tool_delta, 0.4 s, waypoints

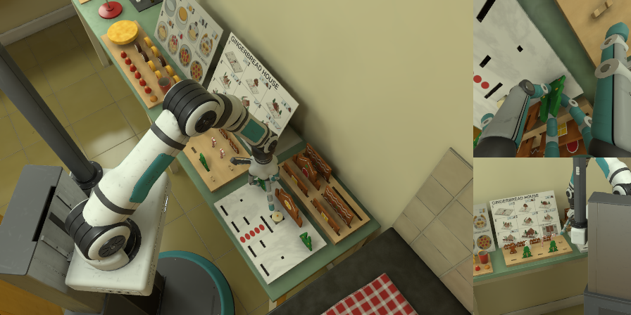R 18 1309 663, -1 100 -7, 86 4 50, 16, tips 0 -16 146, 110 -36 132, 10 13 147, -9 13 147, -111 -36 131. Base. Camera 1370, -5 86 50, 100 6 0

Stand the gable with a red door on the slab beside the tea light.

R496500435500500500501t500500500i504499496m500501500r500501500l498499498 B500500500
